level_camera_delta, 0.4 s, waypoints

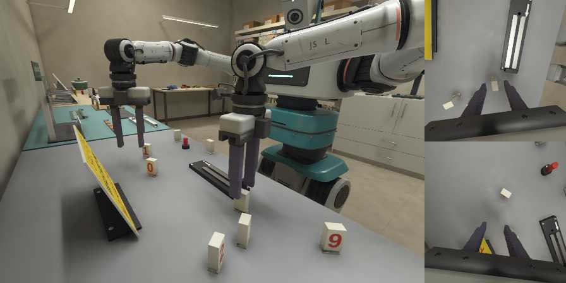R -246 210 594, 0 100 0, 100 0 5, 51. L 72 239 400, 0 100 0, 62 0 79, 51. Base. Camera 303, 1 32 95, 100 -2 0

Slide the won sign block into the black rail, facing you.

R500500500 L499536500500500500486
